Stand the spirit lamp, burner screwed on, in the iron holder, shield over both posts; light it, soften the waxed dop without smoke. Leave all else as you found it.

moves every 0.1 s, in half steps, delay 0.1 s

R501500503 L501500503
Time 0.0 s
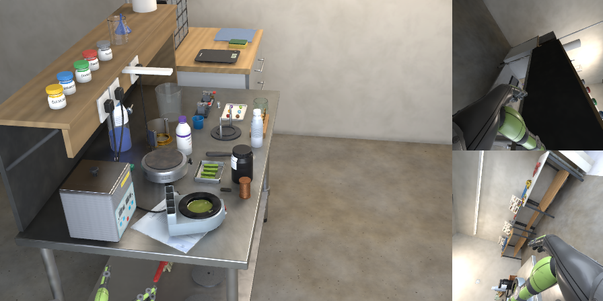C531 R440717465537486592590531469096t515488623i521606624m504606625r487607622l472604602e377788445 L252713591599487499494458409096t515512623i521394624m504394625r487393622l472396602e194775531

B501497502
B503489507
B506478515
R509504499 B510466523
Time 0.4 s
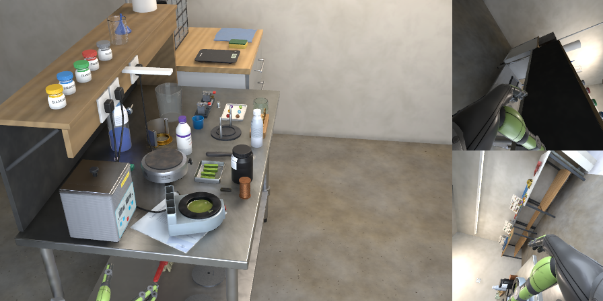C531 R442716466536486592590531470096t515488623i521606624m504606625r487607622l472604602e379788446 L252713590599487500495458409096t515512623i521394624m504394625r487393622l472396602e195775530

B513456529
B515449534
B517443538
B519439541
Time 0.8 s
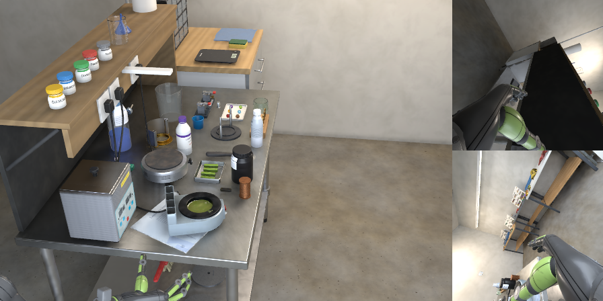C531 R462717477527486595592532478096t515488623i521606624m504606625r487607622l472604602e398788450 L262713583599488509503459409096t515512623i521394624m504394625r487393622l472396602e208775520

B520436543
B520436543
B519438541
B518442539
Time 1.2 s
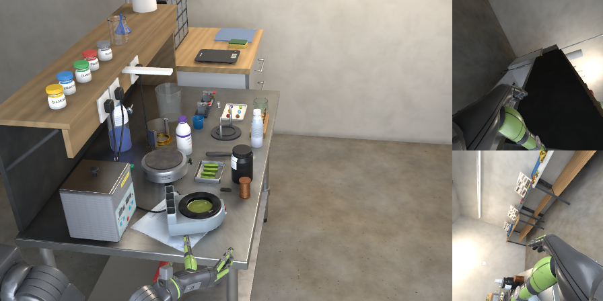C531 R488717495515486598594532490096t515488623i521606624m504606625r487607622l472604602e428788461 L276713575597487522515458410096t515512623i521394624m504394625r487393622l472396602e230775505

L497500501 B516448535
B513456530
B510466523
B507476516
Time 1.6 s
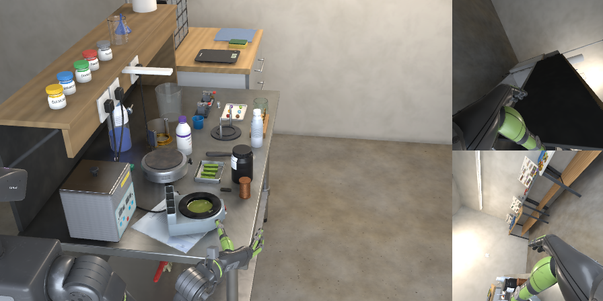C531 R507717512505486599595532500096t515488623i521606624m504606625r487607622l472604602e451788472 L288713570594488531524458412096t515512623i521394624m504394625r487393622l472396602e250775496

B503487509
B500494505
B495491510
B490481522
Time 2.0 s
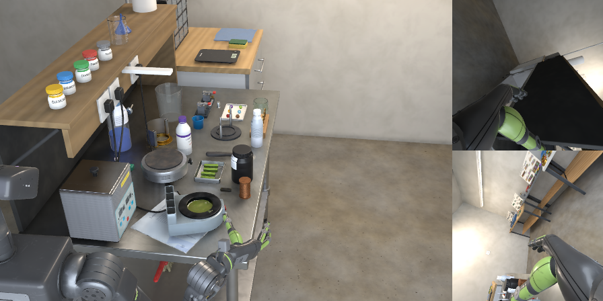C531 R510717516502486599595531502096t515488623i521606624m504606625r487607622l472604602e458788476 L289713569593487534526458413096t515512623i521394624m504394625r487393622l472396602e256775493

B486470535
B483460546
B480452555
B477446561
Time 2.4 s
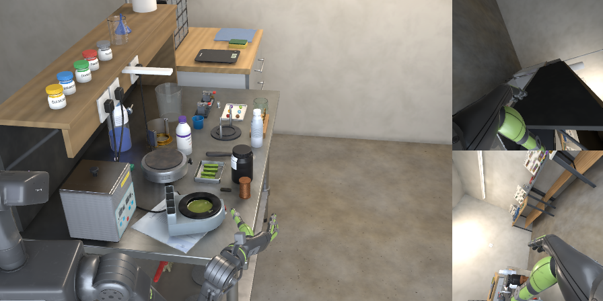C531 R518717526489486598594531515096t515488623i521606624m504606625r487607622l472604602e472788480 L293713549588487546537459417096t515512623i521394624m504394625r487393622l472396602e270775469

B475441567
B474439570
B475438571
B475439569
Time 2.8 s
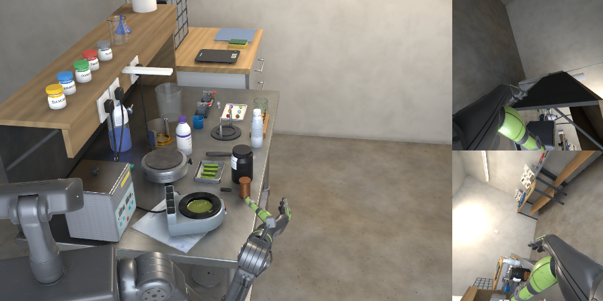C531 R526717541472486595590531531096t515488623i521606624m504606625r487607622l472604602e487788486 L301713523578487561551459425096t515512623i521394624m504394625r487393622l472396602e289775444

B476443565
B478449559
B481455552
B484463542
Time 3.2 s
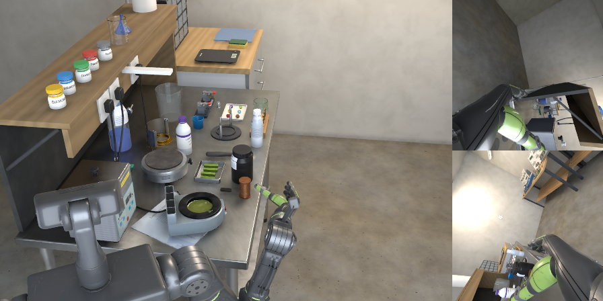C531 R533717559455486588582531548096t515488623i521606624m504606625r487607622l472604602e504788497 L314713499566487574565459436096t515512623i521394624m504394625r487393622l472396602e318775418

B488473531
B492484519
hold
hold
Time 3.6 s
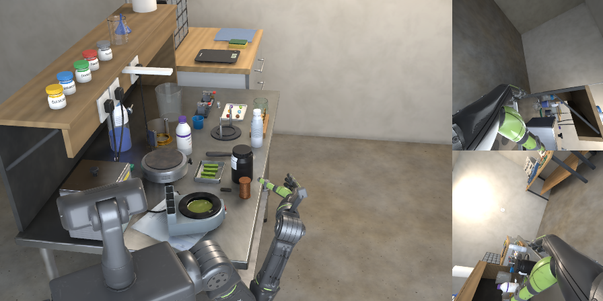C531 R534717567447486584578532554096t515488623i521606624m504606625r487607622l472604602e512788505 L321713489559488580570459442096t515512623i521394624m504394625r487393622l472396602e335775407

hold
hold
hold
hold
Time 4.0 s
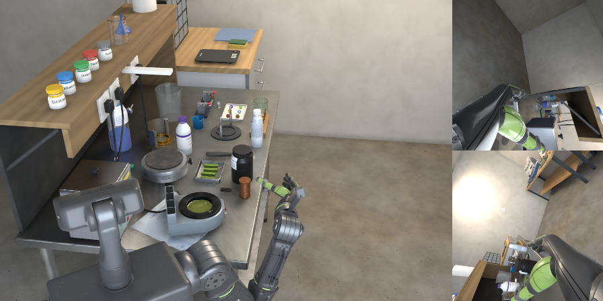C531 R534717566448486584578531554096t515488623i521606624m504606625r487607622l472604602e512788504 L321713489559487579570458441096t515512623i521394624m504394625r487393622l472396602e335775407

hold
hold
hold
Lr500503501
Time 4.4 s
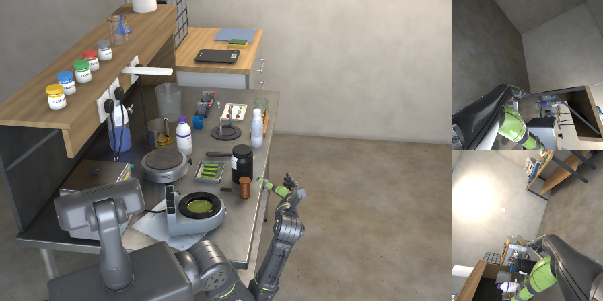C531 R534717566448486584578531554096t515488623i521606624m504606625r487607622l472604602e512788505 L321713489559487579570458441096t515512623i521394624m504394625r487393622l472396602e335775407

Li501500500m501500500r500525500l501510505
Li502500500m502500500r501555484l504540505
Li502500500r502557458l507561483
Lr502535448l506549456
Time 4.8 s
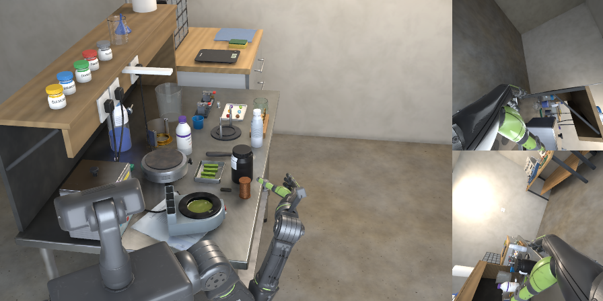C531 R534717566448486584578531554096t515488623i521606624m504606625r487607622l472604602e512788505 L321713489559487579569458441096t515512623i523395624m506394625r488450603l476440605e335775407

Lr501511468l503521458
Ll500503478
Lr501500498l500499492
R494498504499500496500 L503502509499500504500t500495501i500507501m500505500r500499496l500499496
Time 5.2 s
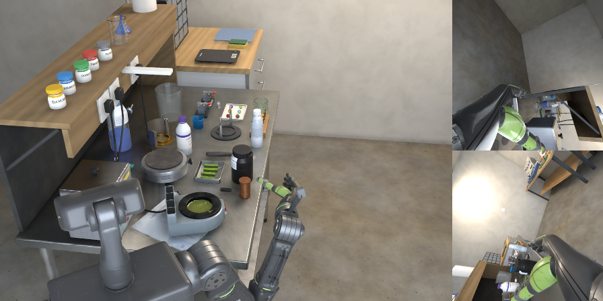C531 R534717566448486584578531554096t515488623i521606624m504606625r487607622l472604602e512788505 L321713489559487579569458441096t515512623i523394624m506394625r490461570l478462563e335775407

R476496515497496484500 L521516539495502515500
R458494526495492471500 L538530568493504527500t500494501m500505500
R450492530495490465500 L547536581491504533500t500494501i500502500m500502500r500500499
R447492531496490463500 L548538584490502535500t500486502i500506501m500506500r500500497l501500498
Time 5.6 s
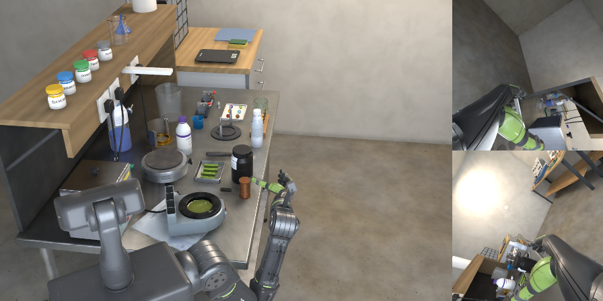C531 R527716570443496582580521556096t515488623i521606624m504606625r487607622l472604602e514787504 L326718499562499578573466441090t515506624i523402625m506399625r490460567l478461560e334774408

R448490529496490463500 L548538584490502535500t500499500i501500500m500502500r500500499l501500500
R448490529495490465500 L548538582490504535500t500504499e473484535
R445492530495490465500 L548536582490504535500
R445492530495490465500 L548536584492502535500i500499500
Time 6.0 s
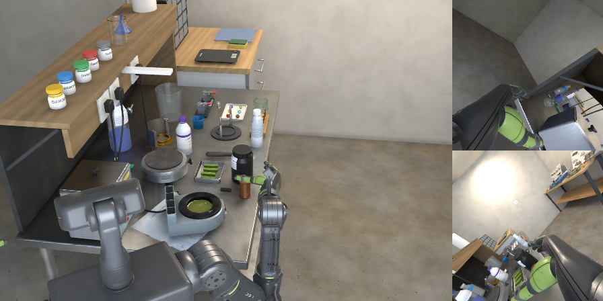C531 R516715576439515578579502562096t515488623i521606624m504606625r487607622l472604602e521783505 L337727516562520576578482441086t515503625i524403625m506402625r490460566l479461560e329771413

R446490528496490463500 L546536583492502535500
R448490529495492465500 L544534582491502533500
R446492528495490465500 L535530584492502523500
R446492528495490465500 L529526584496502513500
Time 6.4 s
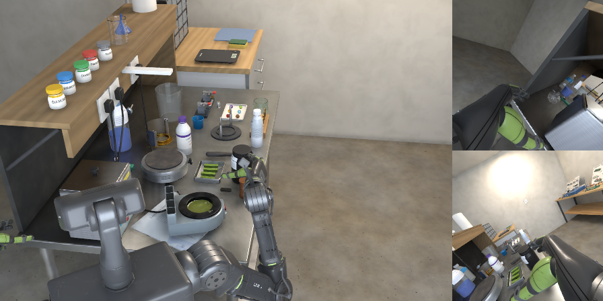C531 R503714583441537572571481568096t515488623i521606624m504606625r487607622l472604602e531773510 L347736536556540572579498439088t515505624i524402626m506402625r490460566l479461560e325769432

R446490528495490465500 L522522584
R444488530495490465500 L518518584
R442488527498490463500 L514516583500498500500
R442490527498490463500e541412529 L512512578
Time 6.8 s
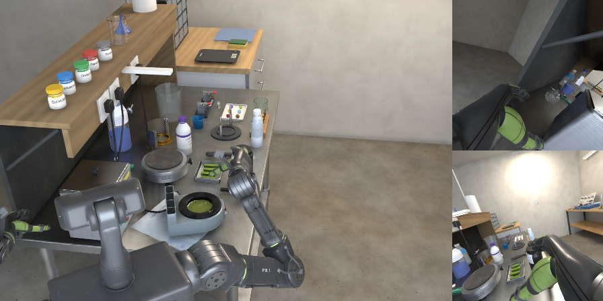C531 R493713588447552566560468573096t515488623i521606624m504606625r487607622l472604602e538763516 L352740551556543571579500438088t515505624i524402626m506402625r490460566l479461560e329771444

R442490527495490465500 L510508575
R445490526494490466500 L511506569
R458492518498492474500 L508504551
R468492513498494480500 L503500535
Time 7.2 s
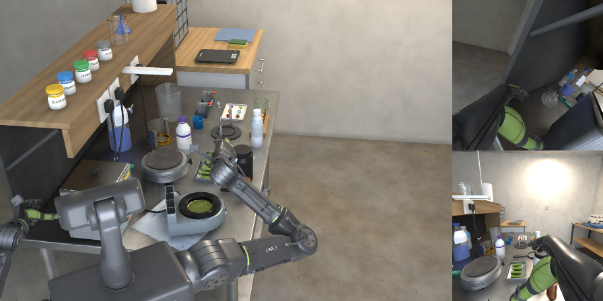C531 R482712595459568561544456578096t515488623i521606624m504606625r487607622l472604602e547737522 L355742568555543571579500439088t515505624i524402626m506402625r490460566l479461560e335770459

R474492508499494485500e511434506 L503498528
R476492509498496487500e491466520 L501500528
R468494514498494482500e460514550 L505502535
R455492521498492474500e431536574 L506502551
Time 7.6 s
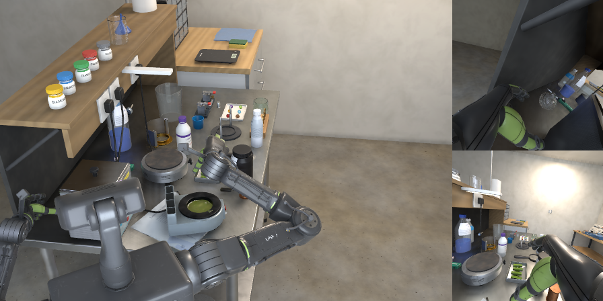C531 R478712597465573559538454580096t515488623i521606624m504606625r487607622l472604602e548728524 L356743574555543571579500439088t515505624i524402626m506402625r490460566l479461560e337769463

R443492525496490467500e414526581 L511502563
R440488526496490463500 L509500566
R451488519498492470500 L508500564
R475492506501496485500 L510502565
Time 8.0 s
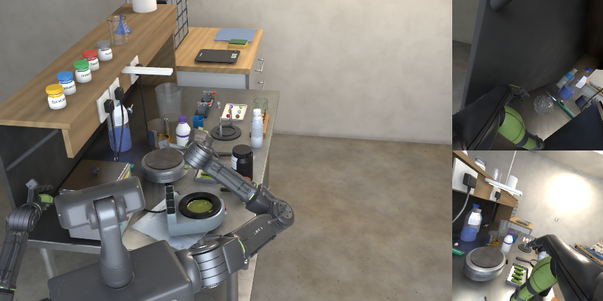C531 R466711603481582554518449584096t515488623i521606624m504606625r487607622l472604602e528732542 L358744589556543571579500439088t515505624i524402626m506402625r490460566l479461560e343765475

L511500563e511466544
R501498496 L510502558e504462537
R499498497500500500500 L505502554e513466536
L504502552
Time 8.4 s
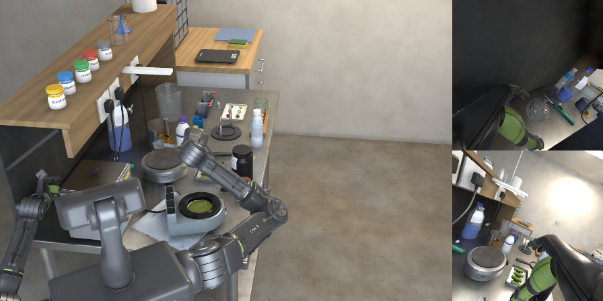C531 R465711603482582554517449584096t515488623i521606624m504606625r487607622l472604602e527732543 L360745603555543571579500439088t515505624i524402626m506402625r490460566l479461560e346758484

L504502550
L504502550501498498500
L504500539
L502498518
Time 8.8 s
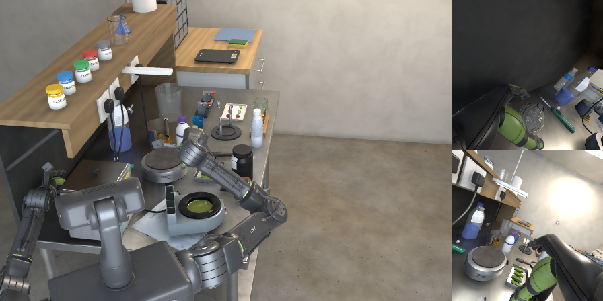C531 R465711603482582554517449584096t515488623i521606624m504606625r487607622l472604602e527732543 L361746612556543571579500439088t515505624i524402626m506402625r490460566l479461560e350753490

R499496496 L499498502
hold
hold
hold
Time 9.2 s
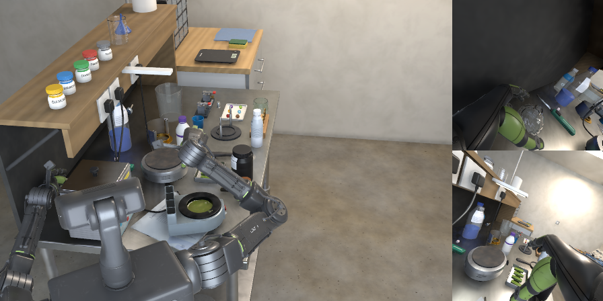C531 R465711603482582554517449584096t515488623i521606624m504606625r487607622l472604602e527732543 L362746614555543572579500439088t515505624i524402626m506402625r490460566l479461560e352751492

L499496497
R499496496
R497494495 L497494497
hold
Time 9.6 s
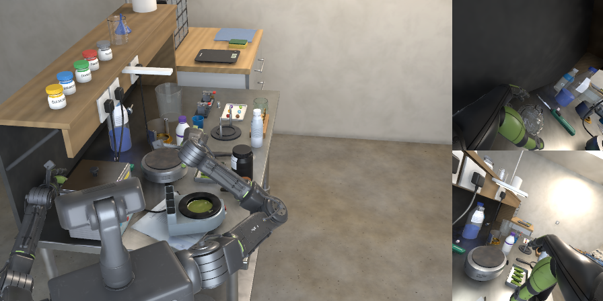C531 R465710603482582554517449584096t515488623i521606624m504606625r487607622l472604602e527732543 L361745614555543572579500439088t515505624i524402626m506402625r490460566l479461560e352751492

hold
hold
L502512507t500508499i500494499m500492500
L502526518
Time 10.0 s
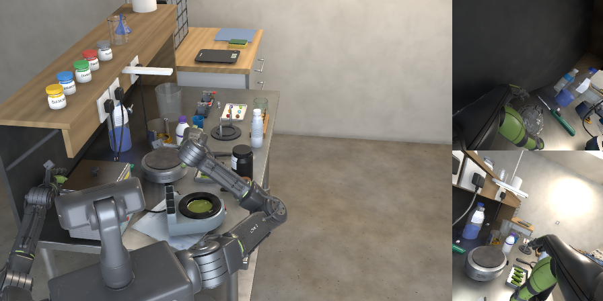C531 R465710603482582554517449584096t515488623i521606624m504606625r487607622l472604602e527732544 L361745614555542572579500439089t515505624i524402626m506401625r490460566l479461560e352751492

L502532524i500494499
L502530524
L503526522
L502522520e514478515
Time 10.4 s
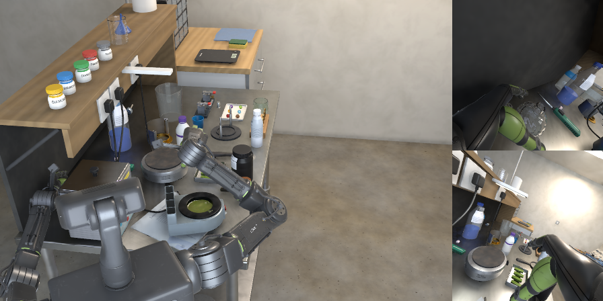C531 R465710603482582554517449584096t515488623i521606624m504606625r487607622l472604602e527732544 L362753620555543571579500439096t515512623i524394624m506394625r490460566l479461560e355749494

L501516515e509478511
L501512511e507480511
L501506504
hold
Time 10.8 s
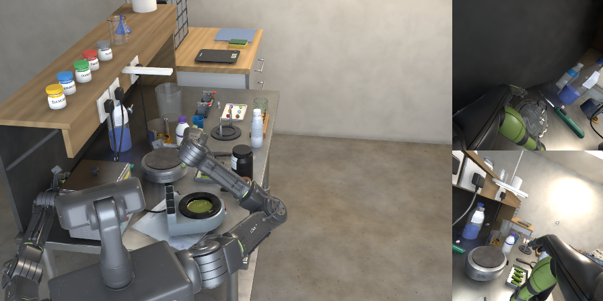C531 R465710603482582554517449584096t515488623i521606624m504606625r487607622l472604602e527732544 L363756623555543572579500439096t515512623i524394624m506394625r490460566l479461560e358745497

hold
Lt500490501i500505501m500505500
hold
Lt500492501i500506501m500505500
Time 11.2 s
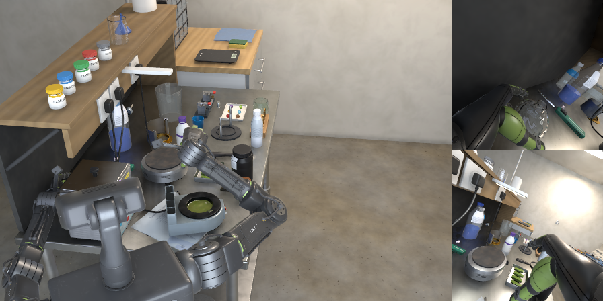C531 R465710603482582554517449584096t515488623i521606624m504606625r487607622l472604602e527732544 L363757623555543572579500439094t515506624i524398625m506397625r490460566l479461560e358745497

Lt500499500i500505500m500505500
Li500505500m500505500
Li500504500m500505500
Li500504500m501505500
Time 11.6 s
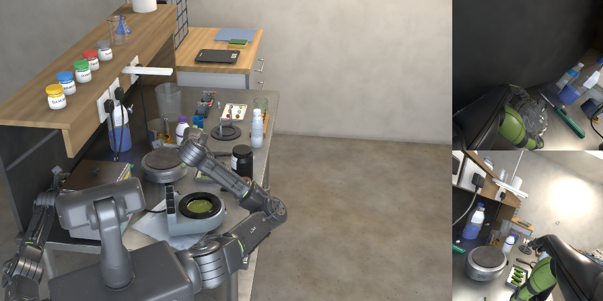C531 R465710603482582554517449584096t515488623i521606624m504606625r487607622l472604602e527732544 L363757623555543572579500439085t515503624i524405625m506403625r490460566l479461560e358745497

Li500504500m501505500
Li500504500m500505500
Li500505500m500505500
Li500505500m499500500
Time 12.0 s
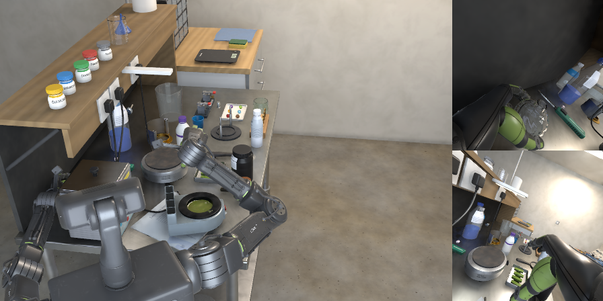C531 R465710603482582554517449584096t515488623i521606624m504606625r487607622l472604602e527732544 L363757623555543572579500439080t515505624i524410625m506409625r490460566l479461560e358745497

Lt500491501i500502500m500503500
Lt500474501i499508500m500510499r500500498l500500498
Lt501459498i499516500m500518498r500500497
Lt502456496i498521499m500521497l501500497
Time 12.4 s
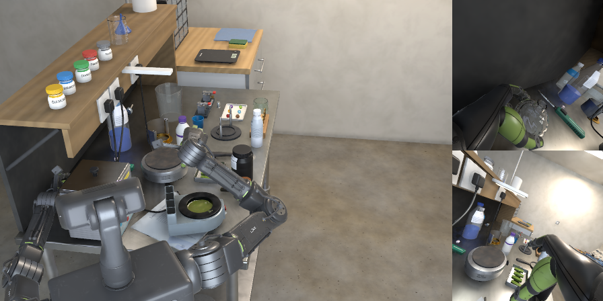C531 R465710603482582554517449584096t515488623i521606624m504606625r487607622l472604602e527732544 L363757623555543572579500439076t516501624i524410625m506410625r490460564l479461558e358745497

Lt502457495i498522499m500522496r500500497
Lr500500497l501499498
Lr500500497l500500498
Lr500500497l500500498
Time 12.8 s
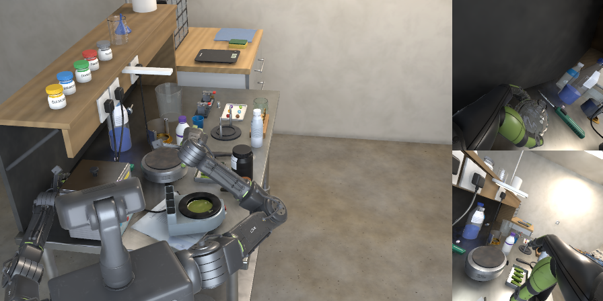C531 R465710603482582554517449584096t515488623i521606624m504606625r487607622l472604602e527732544 L363756623555543572579500439075t516500625i524411626m506410625r490460561l479460555e358745497

R506498496 L499496497
R541498484494506494500 L499486497t501457495r500499497l500499498
R579498472488512485500 L500474494
R599498464485514482500 L499462485
